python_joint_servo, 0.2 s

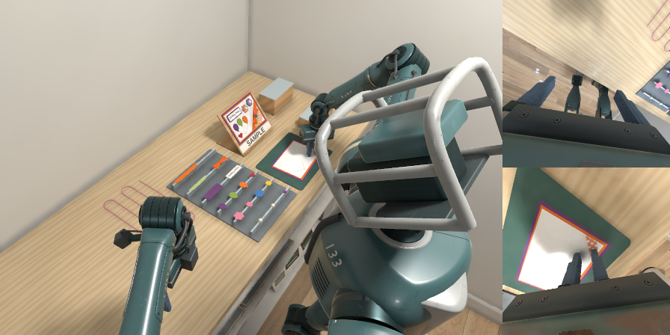R joints 19 114 -68 103 -70 42 -134, 217 -583 12, 0 1 -100, -87 -49 -1, 20. L joints 101 35 -83 109 -77 100 -104, 402 111 229, 0 0 -100, 0 -100 0, 110. Torso joints 421. Base. Camera 173 420 920, 18 -68 -71, -96 -29 2
right.servo_j([0.336, 1.995, -1.180, 1.805, -1.215, 0.735, -2.337])
right.gripper.move(0.020)
left.servo_j([1.758, 0.613, -1.444, 1.903, -1.347, 1.740, -1.823])
left.gripper.move(0.110)
torso.move(0.421)
base.move(0.000, 0.000, 0.000)

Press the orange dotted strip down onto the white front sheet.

right.servo_j([0.350, 2.026, -1.169, 1.823, -1.194, 0.759, -2.347])
left.servo_j([1.759, 0.615, -1.443, 1.904, -1.346, 1.740, -1.823])
